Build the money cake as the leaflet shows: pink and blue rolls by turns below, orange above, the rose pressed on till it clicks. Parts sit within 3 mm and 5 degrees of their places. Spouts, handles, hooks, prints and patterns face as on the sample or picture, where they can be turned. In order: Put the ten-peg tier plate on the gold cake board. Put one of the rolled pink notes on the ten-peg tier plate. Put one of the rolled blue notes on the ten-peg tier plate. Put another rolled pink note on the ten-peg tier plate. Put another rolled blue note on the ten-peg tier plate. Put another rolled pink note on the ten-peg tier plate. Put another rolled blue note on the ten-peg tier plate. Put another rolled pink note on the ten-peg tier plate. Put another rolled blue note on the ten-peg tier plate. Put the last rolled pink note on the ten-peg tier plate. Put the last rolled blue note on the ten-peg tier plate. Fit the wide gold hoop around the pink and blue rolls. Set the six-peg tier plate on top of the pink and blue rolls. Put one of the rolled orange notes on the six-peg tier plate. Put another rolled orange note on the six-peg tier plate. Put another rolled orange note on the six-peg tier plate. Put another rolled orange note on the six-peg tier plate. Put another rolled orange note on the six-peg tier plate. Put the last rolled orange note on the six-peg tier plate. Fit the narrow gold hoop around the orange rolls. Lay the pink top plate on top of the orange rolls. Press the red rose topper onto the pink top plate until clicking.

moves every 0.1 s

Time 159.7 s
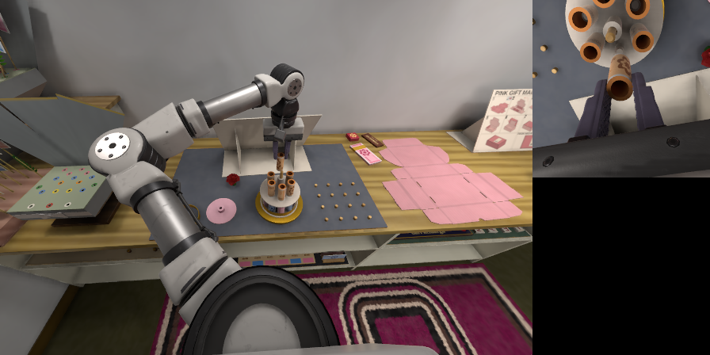C548 R512598362500600500400500496023e437555313 E497548

R500527501
R500530500
R500526501
R500521500
R500517500
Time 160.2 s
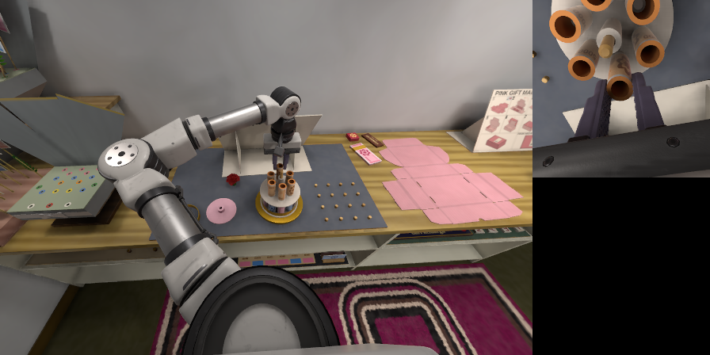C548 R512612363500600500400500496023e436561314 E497548

R500514500500500500506
R500508500
hold
hold
R500500500
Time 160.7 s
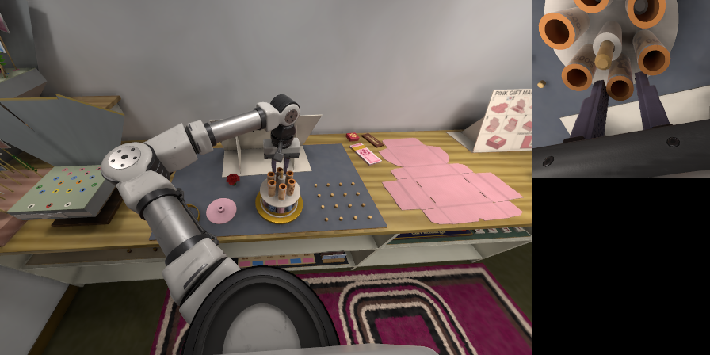C548 R512616362500600500400500496029e436563314 E497548

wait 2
R500491500
R499482500500500500540
R496476501500500500540
R489478502500499500540
R475485504500498500540
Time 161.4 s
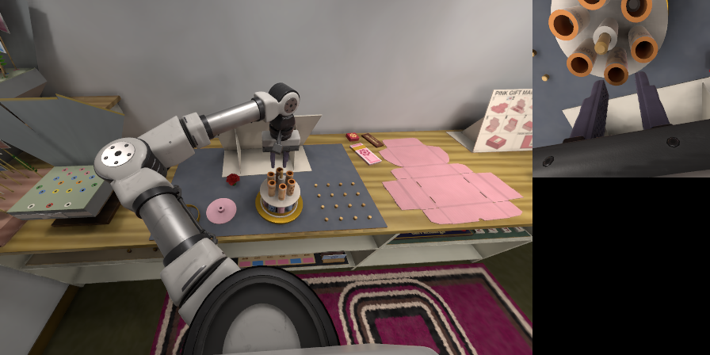C548 R510608363500600500400500495033e435559313 E497548

R461493506500497500540
R450501506500496500540
R447506505500496500540
R446510500500496500540
R447512495500496500500
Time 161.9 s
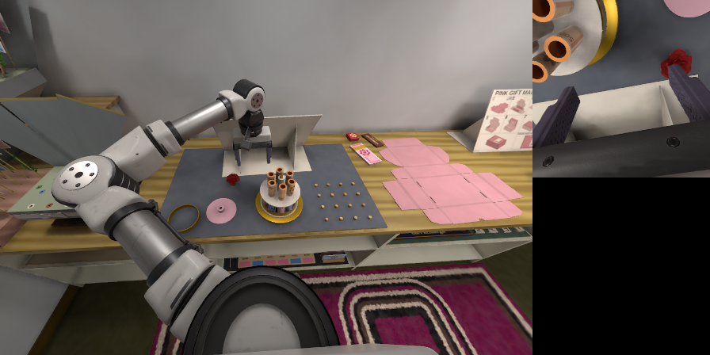C548 R487608365501600501401501489099e424562300 E497548

R448513489500496500500
R449513486500496501500
R450514484500495501500
R450515482500495500500
R451516480500496500500
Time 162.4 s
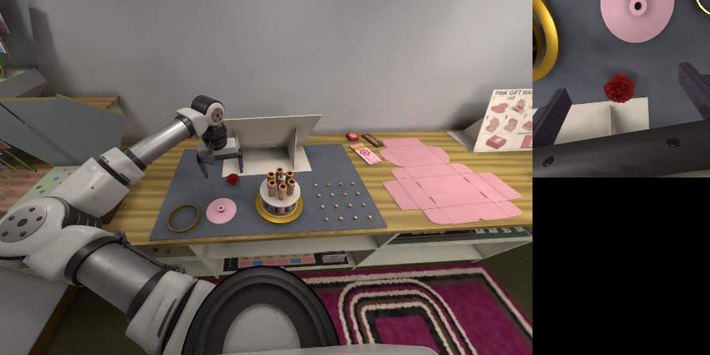C548 R461615359501600501402501481110e413567281 E497548

R452516479499496500500
R452517479499496501500e489513462
R452518479500495501500e491515463
R453520479500496500500
R455522480500496500500
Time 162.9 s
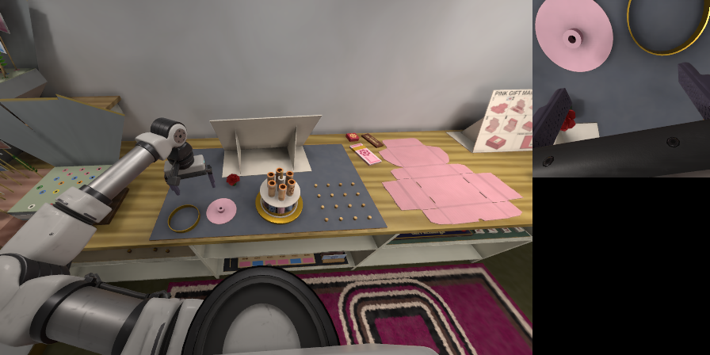C548 R436625349500600501403501474110e408574262 E497548

R460527482500496500500
R467529485
R478527490500498500500
R488521495
R497512499
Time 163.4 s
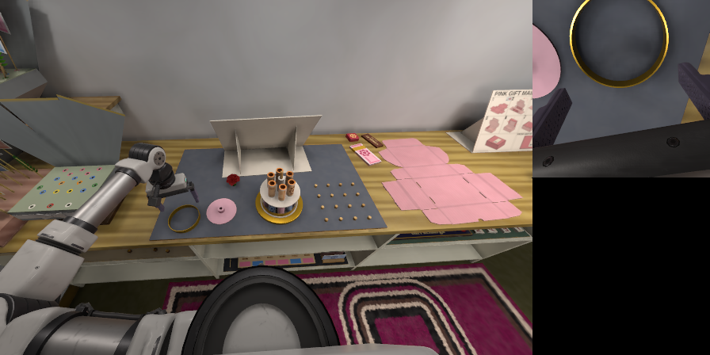C548 R422637343501600501405501470110e407581252 E497548

R499504500
hold
hold
hold
R498507502
R497514503
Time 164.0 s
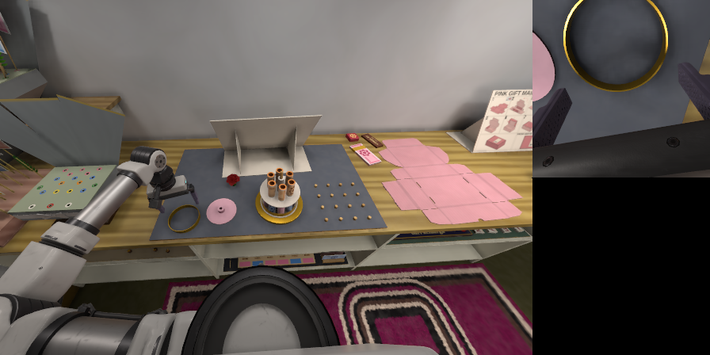C548 R421640343501600501405501470110e407581252 E497548

R497520502
R499521501
R500518500
R501513500500500501488
R500508500
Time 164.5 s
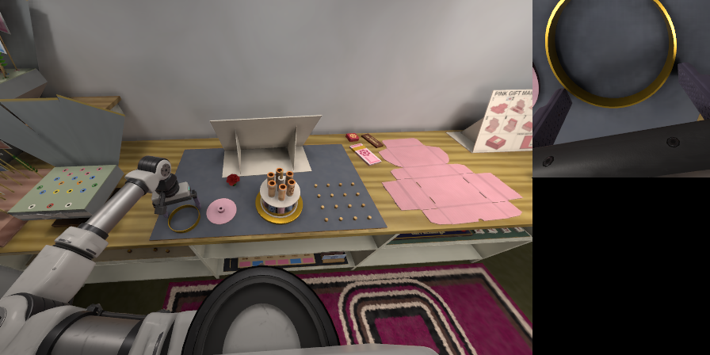C548 R420648343500600501405501470110e408586253 E497548

R500505500500500500500
hold
hold
hold
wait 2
R501491500
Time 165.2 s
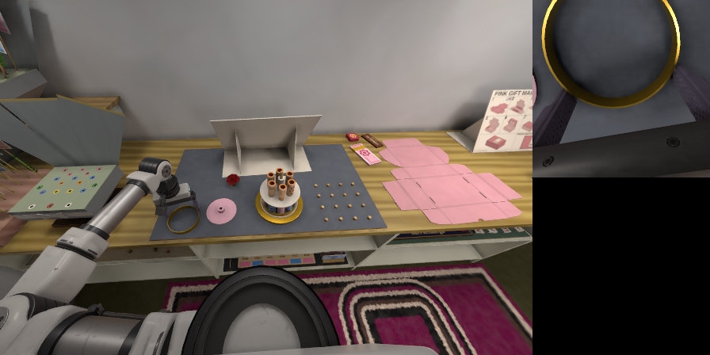C548 R420649343500600501405500470099e408586253 E497548

R502480501
R507466503
R514458507e499481508
R524456511e500482516
R532460514
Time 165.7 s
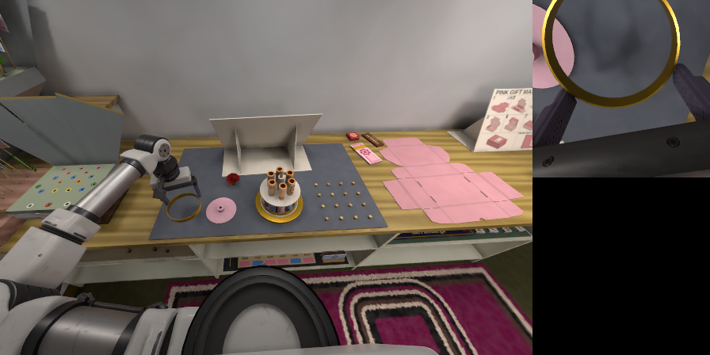C548 R428630346500600501405500470099e407578256 E497548

R538464517
R542469518
R544472520
R545475521
R546477521
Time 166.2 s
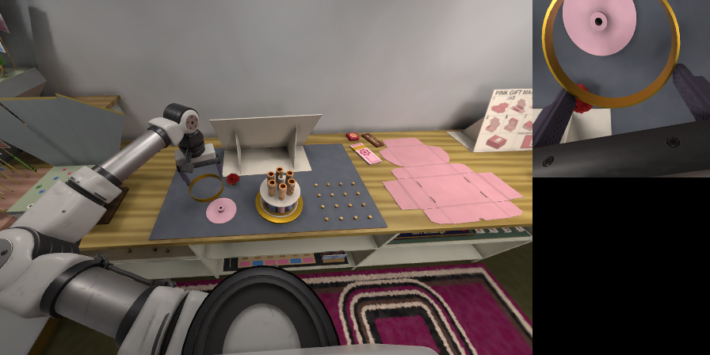C548 R447617355500600501405500470099e410569272 E497548

R546477520
R547477519
R547477518
R549479515
R550480513
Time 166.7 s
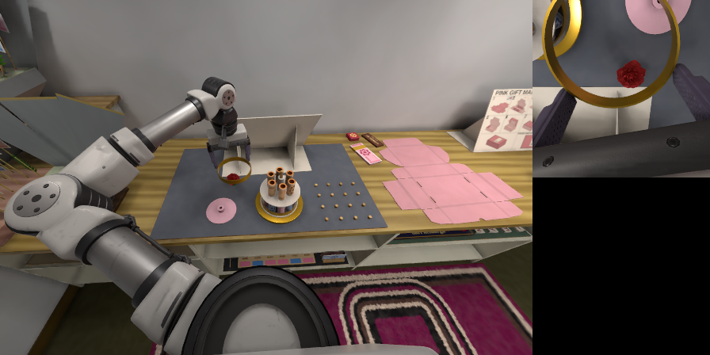C548 R471605363500600500405500470099e419561291 E497548

R551481508
R552482503
R552486495
R552489490
R548496487
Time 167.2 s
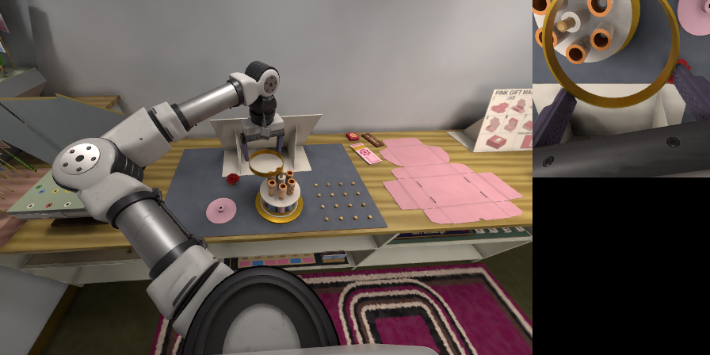C548 R500597362500600501405500470099e430554305 E497548

R542502488
R528513491
R514521496
R504524499
R501521500
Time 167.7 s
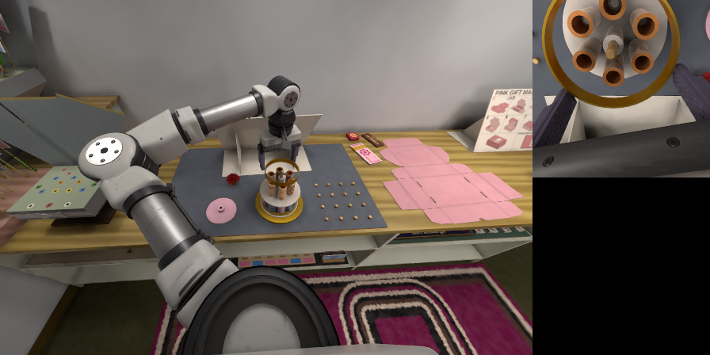C548 R510604359500600500405500470099e434555310 E497548

R500513500
hold
hold
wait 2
R499507502498500500500
R499515504497500499500
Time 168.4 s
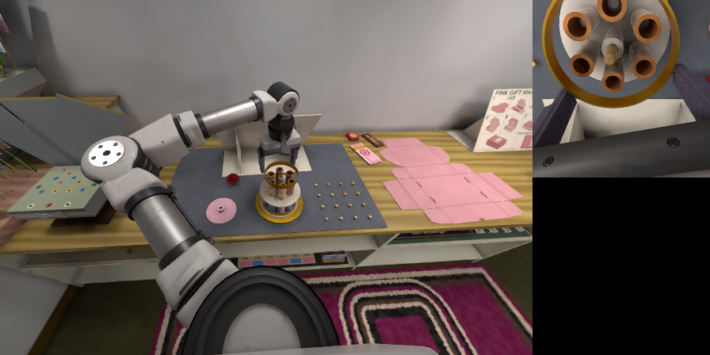C548 R510607359500600500405500470099e434557311 E497548

R499520504
R500521501
R500521499
R500522500
R500521500
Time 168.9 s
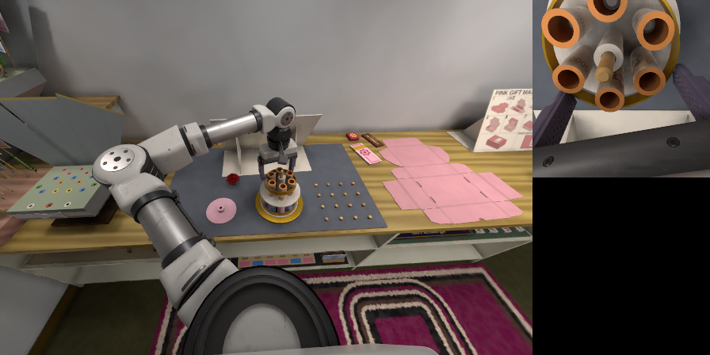C548 R510618360501600498405501470099e433563312 E497548

R500520500
R500517500
R500514500500500500511
hold
R500502500
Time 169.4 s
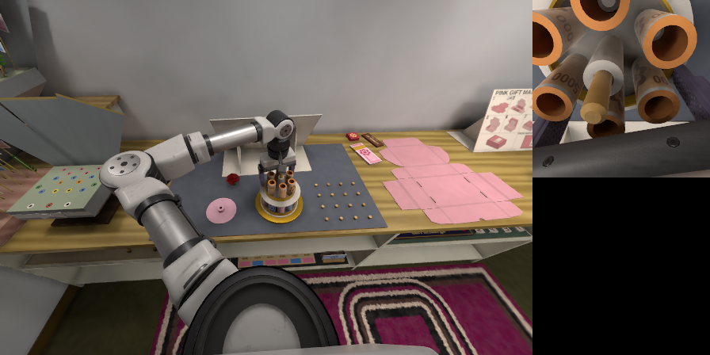C548 R510626360501600498405500470099e433567312 E497548

hold
hold
hold
hold
R500491500
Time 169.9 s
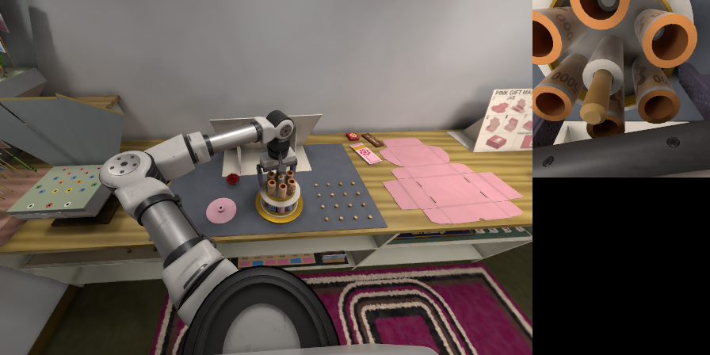C548 R510626360501600498405500470110e433567312 E497548

R499483501
R493479505
R485483510500501500460
R474490519500502500460
R464497525500503500460
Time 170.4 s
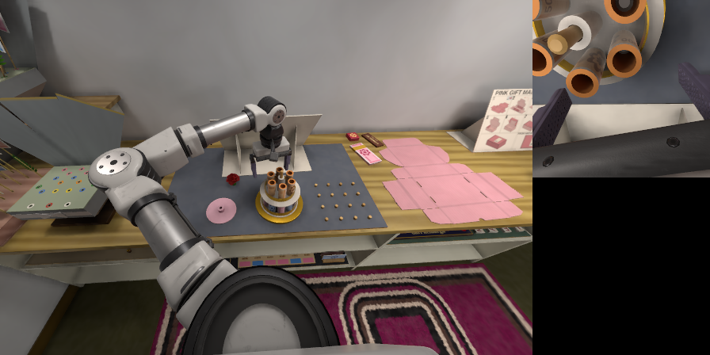C548 R505618365501600498404501471110e432564310 E497548

R457505522500503500500
R454510513501503501460
R453514499501504501460
R454517486501504500471
R458519475501504500500
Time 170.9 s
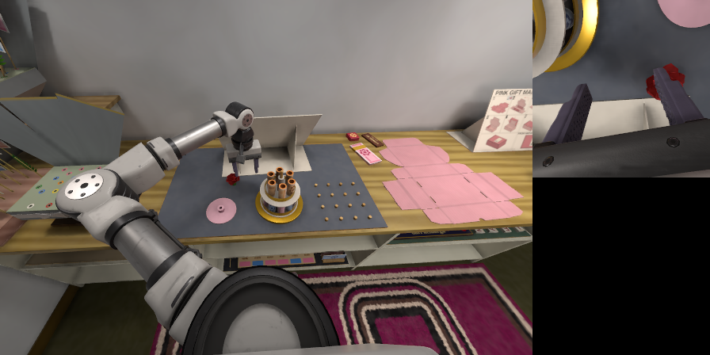C548 R480624367501600499403501478057e423567300 E497548

R461519469501504501500
R464518466501504501500
R465518465500504500500
R468518465500504500500
R472516468500503500500
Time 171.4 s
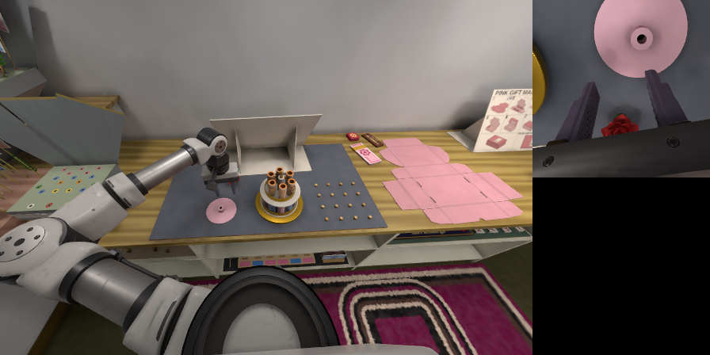C548 R463633352500600500401500484048e412572277 E497548

R478512475500502500500
R484509483500502500500
R492505491
hold
hold
hold
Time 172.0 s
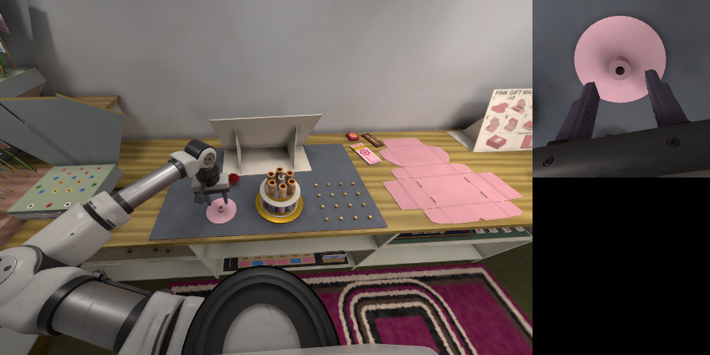C548 R456637344501600500401501487048e409574266 E497548

R500506501
R500514500
R501521500
R500523500
R500520500e500513500
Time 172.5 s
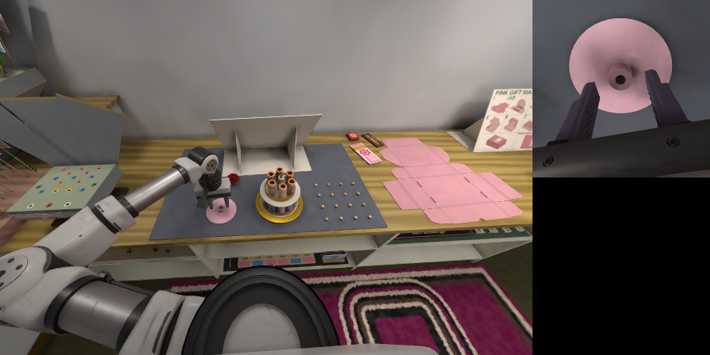C548 R456644344501600500401501487048e409577267 E497548

R500515500500500500473e500510500
R500509500e500506500
R500505500e500502500
Re500501500
R500501500
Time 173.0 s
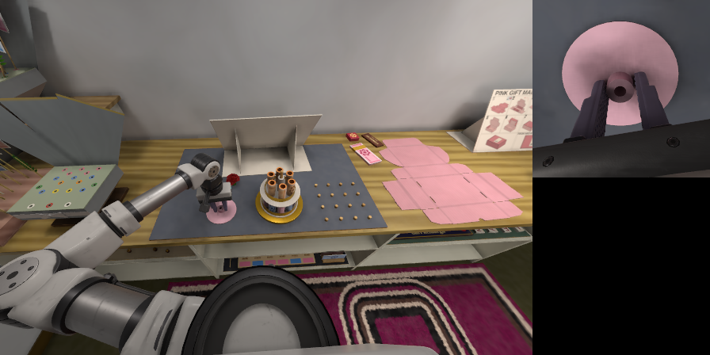C548 R456649344501600500401501487028e409581267 E497548

hold
hold
R500500500500500500497
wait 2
R500491500
R502480501
R509468503
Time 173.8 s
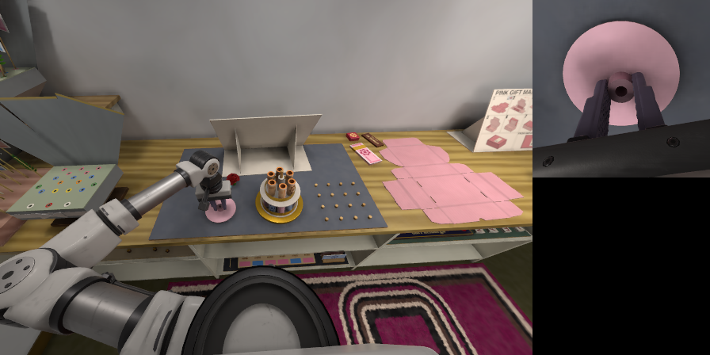C548 R456645344501600500401501487024e409578267 E497548

R518461506
R526457508
R531455510
R533455511
R534455512
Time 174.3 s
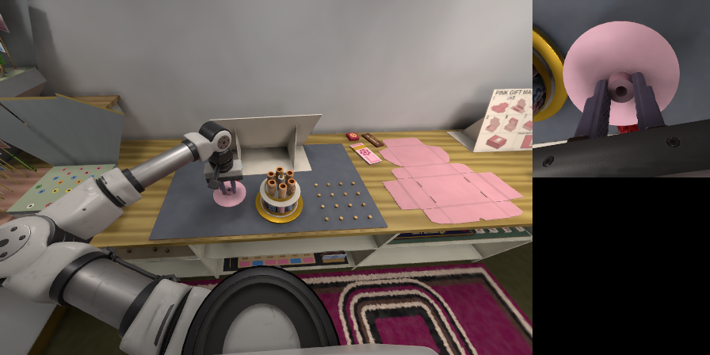C548 R469624348500600500401500487024e412567278 E497548

R535456511
R535456511
R533458511
R531461510
R525470508
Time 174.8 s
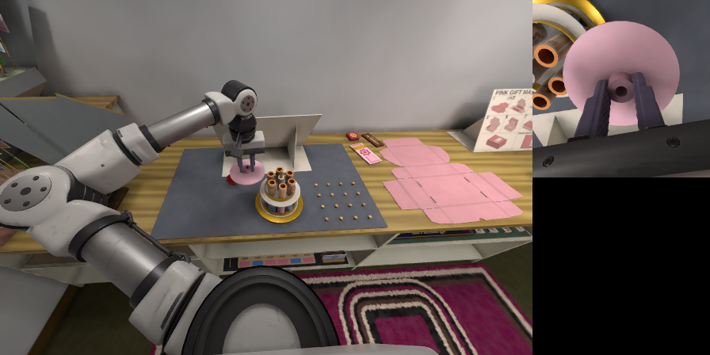C548 R486602354500600500401500487024e421555292 E497548

R517479506
R508490503
hold
R500500500
hold
R501500500
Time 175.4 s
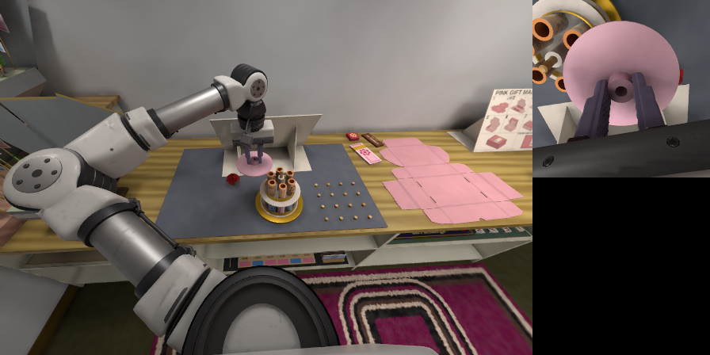C548 R491596355500600500401500487024e424552295 E497548

R509500499
R519501498
R527501497
R531501496
R532501496
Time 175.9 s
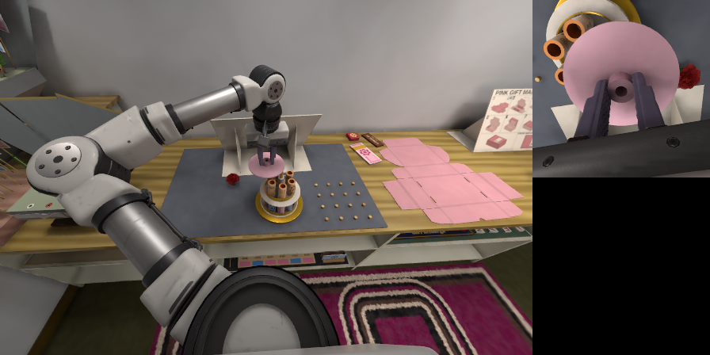C548 R502597353500600500401500487024e428550300 E497548

R531502496
R527504496
R521506497
R512509498
R504511500500500499500
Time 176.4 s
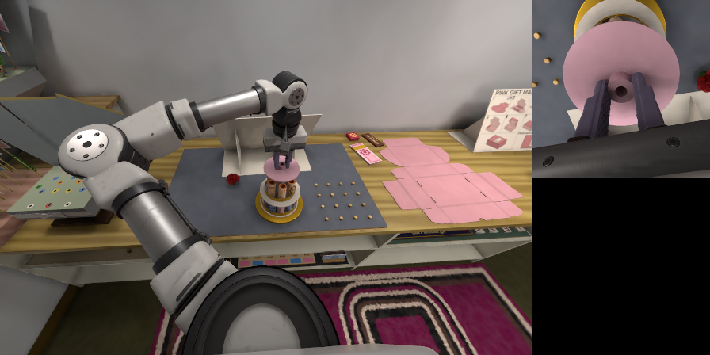C548 R513599352500600500401500487024e434549307 E497548

R501511500
R500510500
R500507500
hold
hold
hold
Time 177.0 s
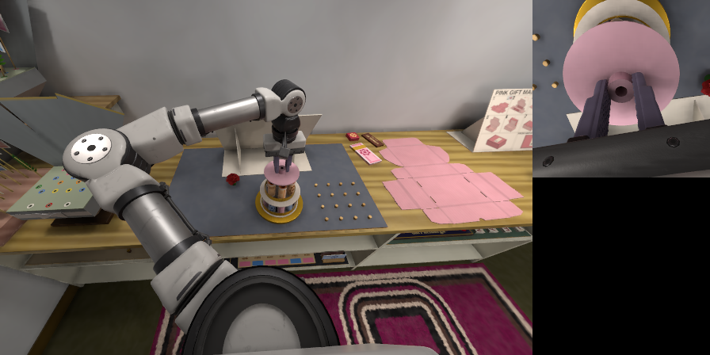C548 R513603352501600500401501487024e433552308 E497548

R499507500
R499514500
R500516501
R500512501500500501512
R499507500
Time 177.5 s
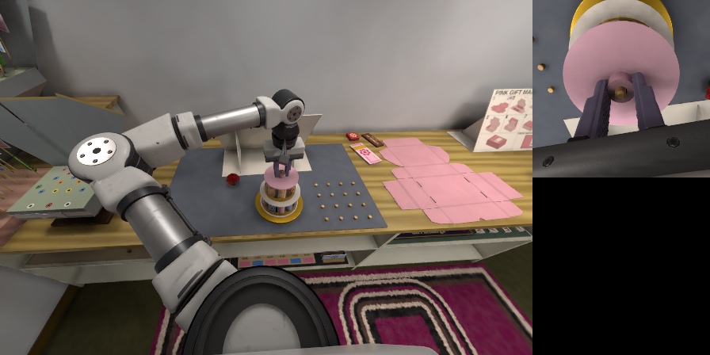C548 R513609352501600500401501487024e433554308 E497548

hold
hold
hold
hold
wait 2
R500490500
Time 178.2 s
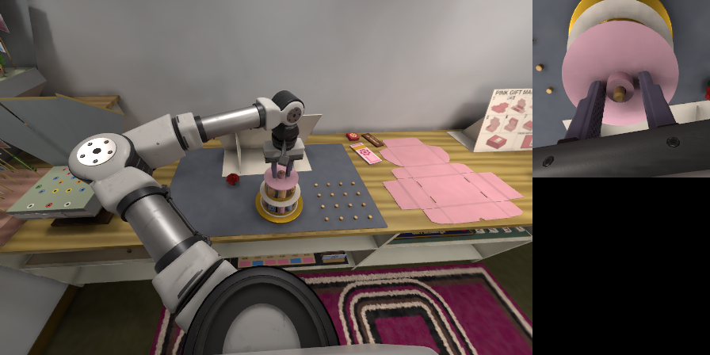C548 R513609352500600500401500487036e433554308 E497548

R500481500500499500540
R500479501500496500540
R498484501500493500540
R497489502500488500540
R496493502500484500540
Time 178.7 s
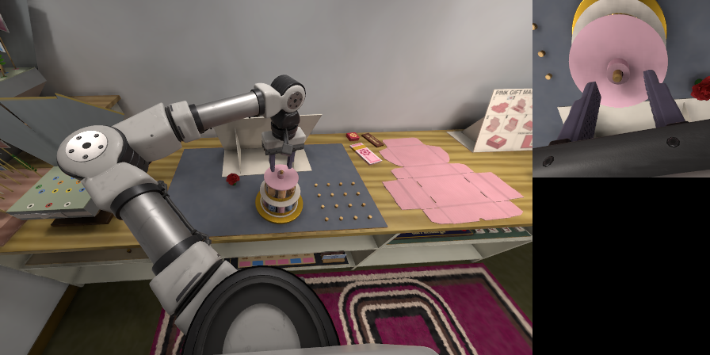C548 R512601352500600500403500474053e433550307 E497548

R495496503500481500533
R494498503500480500500
R494500503500480500500
R495501502500480500500
R495502503500480500500
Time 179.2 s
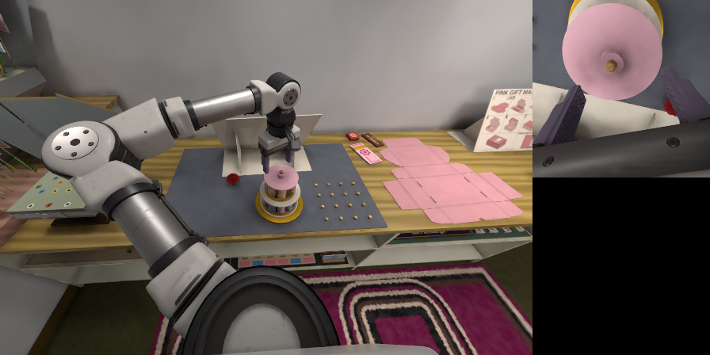C548 R509600354500600500418500443078e433546305 E497548

R494503504500480500500
R491504505500480500500
R489506505500480500500
R487508506500480500500e492511497
R485510508500480500500e491517499
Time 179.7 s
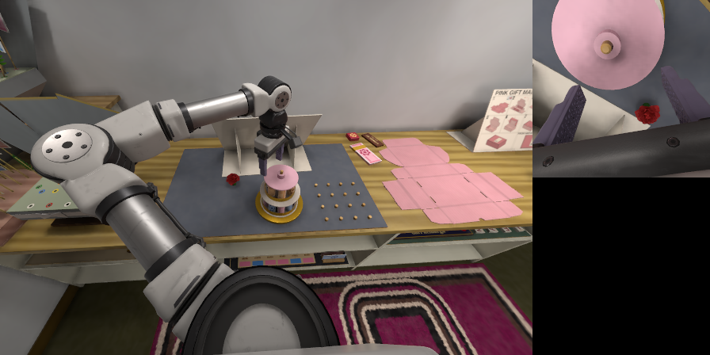C548 R504603357501600500443500418078e431546303 E497548

R482513510500480500500e491514497
R478515511500480500500
R475517513500480500500
R471520515500480500500
R468523517500480500500
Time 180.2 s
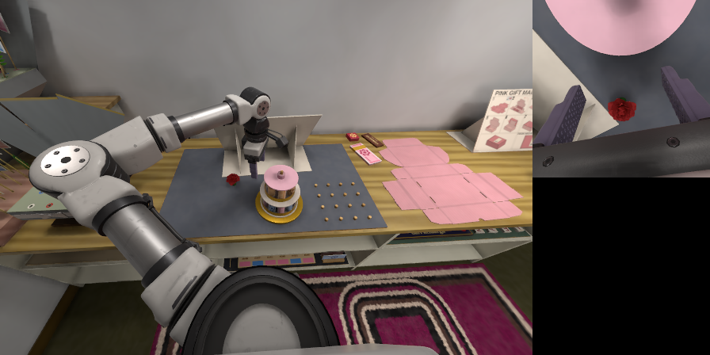C548 R492612363501600500476500403078e427552300 E497548

R463526519501480500500
R460529521501480500500
R458531522500480501500
R459531522500481501500
R462529520500483500500
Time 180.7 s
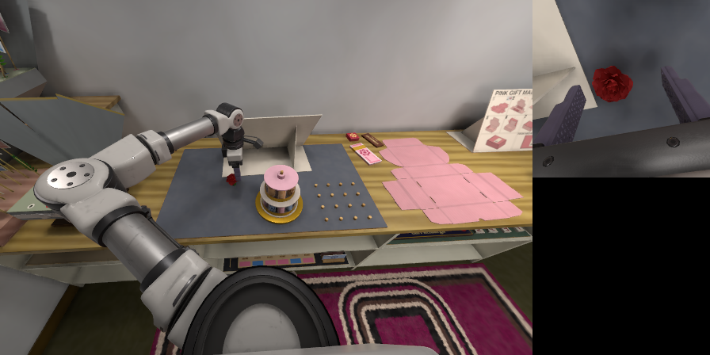C548 R472627374500600500510500401078e423559298 E497548

R469523516500486500500
R479515511501490500500
R490507506
R496502502
hold
hold
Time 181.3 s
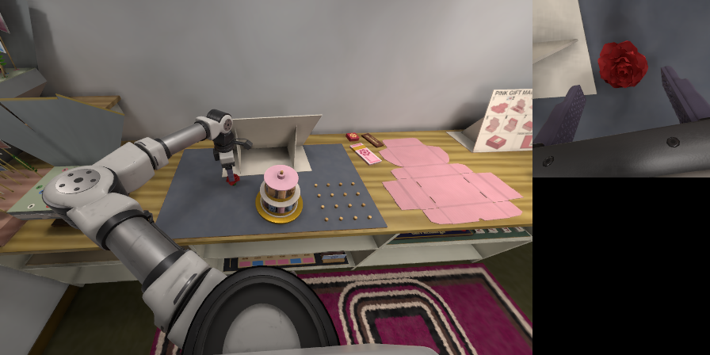C548 R464633379501600501522501402078e422563298 E497548

hold
hold
R501499500
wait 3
R501507500
R502515499
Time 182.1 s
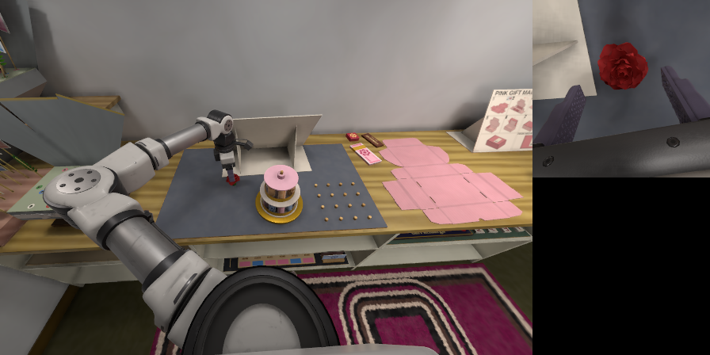C548 R465634379500600501522501402078e422564298 E497548

R502523499
R501525500
R500521500
R500515500500500500472
R499509500
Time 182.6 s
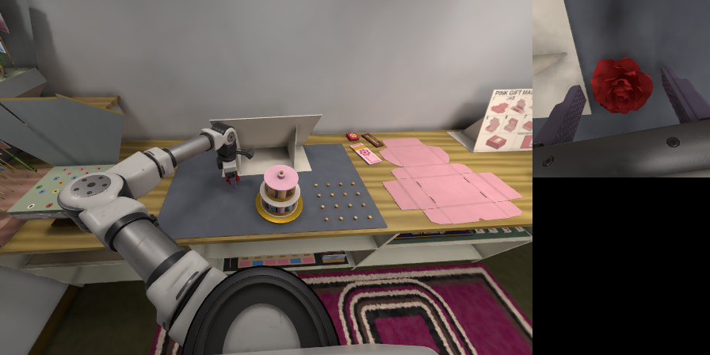C548 R465644378501600501522501402078e422569299 E497548

R500505500
R500502500
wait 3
R500500500
hold
R500500500500500500490
hold
hold
R500491500
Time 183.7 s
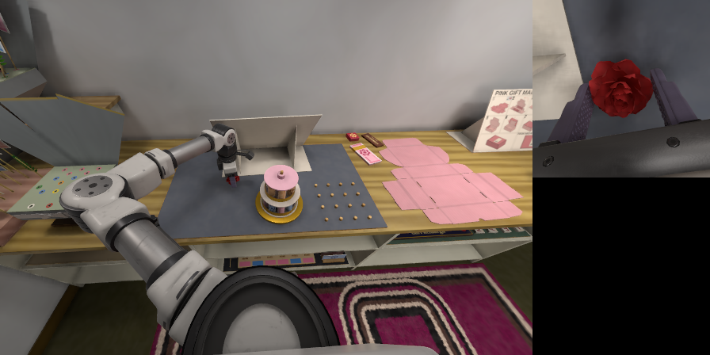C548 R465645378500600501522501402058e423569299 E497548

R502481499500501500500
R506474497500506500500
R510474495499512500500
R515475493499517500500
R517476492500519500500
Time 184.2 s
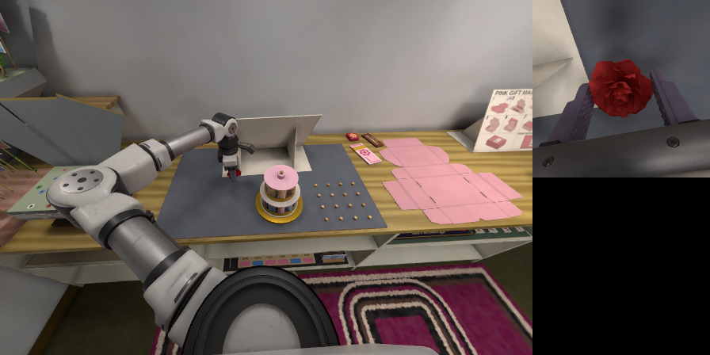C548 R469634377500600500507500400058e423564299 E497548

R518477492500520500500
R517478492500520500500
R517478492500520500500
R517479492500520500500
R517480492500520500500
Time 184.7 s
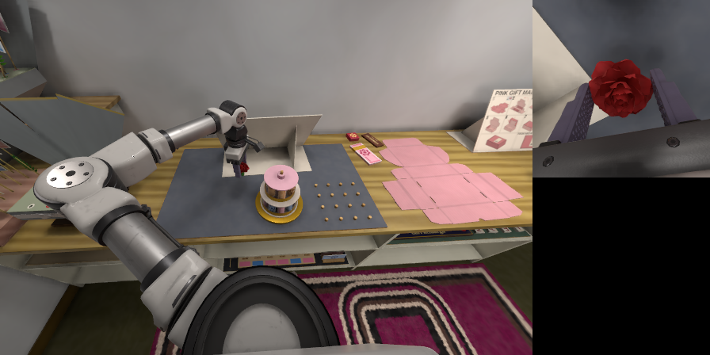C548 R477622372500600501472501404058e424558298 E497548

R518481492500520500500
R518481492499519500500
R517480492499519500500
R517481492500520500500
R517481492500520500500
